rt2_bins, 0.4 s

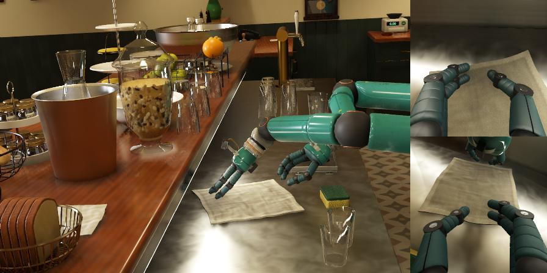R 581 -3 56, 77 32 -55, 48 -86 18, 32, tips 0 -25 146, 12 24 146, -12 24 146. L 782 75 48, 68 22 -70, 15 -98 -16, 31, tips 0 25 146, 12 -24 147, -12 -24 147. Camera 540 1584 638, 17 -95 -27, -99 -15 -6

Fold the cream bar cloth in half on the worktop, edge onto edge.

0 140 136 112 124 126 131 190 128 128 128 128 128 128 128 128 128 140 135 110 131 128 126 192 128 128 128 128 128 128 128 128 128
